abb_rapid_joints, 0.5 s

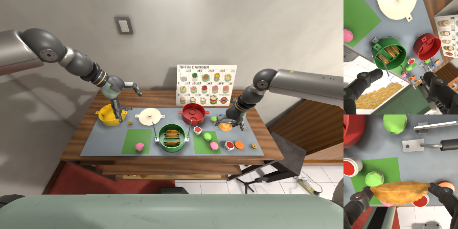R joints 103 58 -117 108 -68 5 -129, 493 -310 133, 1 10 -99, -4 -99 -10, 80, tips 0 -50 145, 23 88 139, 0 48 146, -23 92 138. L joints 121 60 -115 116 -54 24 -68, 510 176 306, 12 -51 -85, 71 -55 43, 61, tips 0 44 145, 23 -102 130, 0 -35 146, -23 -102 129. Torso joints 797. Base. Head 0 52. Camera 130 0 696, 61 0 -79, 0 -100 0
T_ROB_R: MoveAbsJ [103.4,57.7,-117.3,107.7,-67.7,5.1,-129.0], vmax, fine, tool0;
T_ROB_R: g_MoveTo 80.3;
T_ROB_R: Set_thumb [0.0,-50.2,144.9];
T_ROB_R: Set_index [23.0,87.7,139.4];
T_ROB_R: Set_middle [0.0,47.8,146.3];
T_ROB_R: Set_ring [-23.0,92.4,137.7];
T_ROB_L: MoveAbsJ [120.9,60.1,-114.6,116.5,-53.9,24.4,-67.7], vmax, fine, tool0;
T_ROB_L: g_MoveTo 61.1;
T_ROB_L: Set_thumb [0.0,44.1,144.9];
T_ROB_L: Set_index [23.0,-102.1,129.5];
T_ROB_L: Set_middle [0.0,-34.7,146.2];
T_ROB_L: Set_ring [-23.0,-102.2,129.5];
Set_torso [796.6];
Set_base [0.0,0.0,0.0];
Set_head [-0.1,52.0];

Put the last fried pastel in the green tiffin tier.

T_ROB_R: MoveAbsJ [118.1,58.5,-112.1,111.9,-73.4,20.0,-110.4], vmax, fine, tool0;
T_ROB_R: g_MoveTo 65.5;
T_ROB_R: Set_thumb [0.0,-46.6,144.9];
T_ROB_R: Set_index [23.0,87.8,139.3];
T_ROB_R: Set_middle [0.0,41.6,146.2];
T_ROB_R: Set_ring [-23.0,94.8,136.4];
T_ROB_L: MoveAbsJ [118.9,62.8,-114.0,126.0,-35.5,12.5,-96.2], vmax, fine, tool0;
T_ROB_L: g_MoveTo 31.1;
T_ROB_L: Set_thumb [0.0,25.8,144.9];
T_ROB_L: Set_index [23.0,-102.0,129.5];
T_ROB_L: Set_middle [0.0,-21.1,146.2];
T_ROB_L: Set_ring [-23.0,-102.2,129.6];
Set_head [0.0,52.0];
